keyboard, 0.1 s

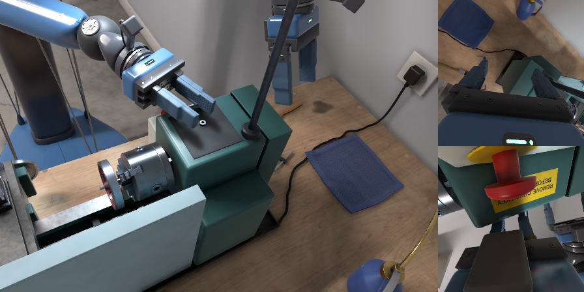R 27 402 390, 79 6 -61, 61 -1 79, 31. L 191 390 462, 27 89 -36, -57 -15 -81, 94. Camera 682, 11 78 62, 99 -14 0

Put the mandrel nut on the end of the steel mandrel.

R> d1 f3 s1 x8
